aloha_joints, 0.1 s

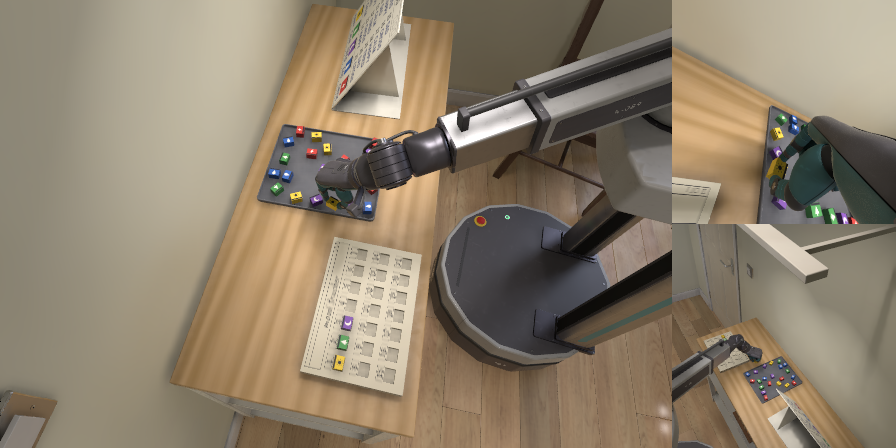R joints -33 78 120 -34 -57 64, 649 304 75, 0 -1 -100, 96 -29 0, 5, tips 15 29 122, 15 65 123, 7 33 70, -8 29 65, -17 31 57. Torso joints 705. Base. Camera 496 779 855, 14 -47 -87, -95 -31 1
[-0.583, 1.354, 0.120, -0.590, -0.998, 1.109, 0.05, 0.015, 0.029, 0.122, 0.015, 0.065, 0.123, 0.007, 0.033, 0.070, -0.008, 0.029, 0.065, -0.017, 0.031, 0.057, 0.705, 0.000, 0.000, 0.000]

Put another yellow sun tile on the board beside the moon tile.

[-0.585, 1.350, 0.109, -0.523, -0.908, 0.945, 0.00, 0.016, 0.044, 0.118, 0.018, 0.051, 0.119, 0.007, 0.033, 0.070, -0.008, 0.029, 0.063, -0.017, 0.031, 0.058, 0.705, 0.000, 0.000, 0.000]
